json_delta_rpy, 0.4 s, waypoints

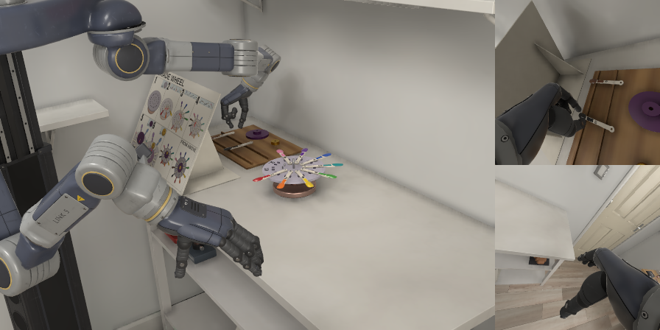R 568 -68 1009, 1 13 -99, 77 63 9, 96, tips 15 -12 123, 21 106 124, 4 106 125, -13 107 122, -28 104 102. L -8 701 893, 4 -6 -100, 91 42 1, 5, tips 15 -32 124, 16 -61 125, 6 -44 74, -10 -40 66, -21 -39 59. Base. Camera 1067 -600 1496, -57 71 -41, 80 60 -7

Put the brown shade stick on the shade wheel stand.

{"right": {"position": {"x": 0.1, "y": 0.0, "z": 0.0}, "rotation": {"roll": 0.1, "pitch": 0.0, "yaw": 0.0}}, "left": {"position": {"x": -11.3, "y": 1.1, "z": 10.0}, "rotation": {"roll": -2.8, "pitch": 7.5, "yaw": -6.6}, "thumb": {"thumb_x": 0.1, "thumb_y": 0.2, "thumb_z": 0.0}, "index": {"index_x": -0.1, "index_y": 0.1, "index_z": -0.1}, "middle": {"middle_x": -0.1, "middle_y": 0.0, "middle_z": 0.2}, "ring": {"ring_x": 0.0, "ring_y": 0.0, "ring_z": -0.4}, "little": {"little_x": 0.5, "little_y": -0.1, "little_z": -0.8}}}
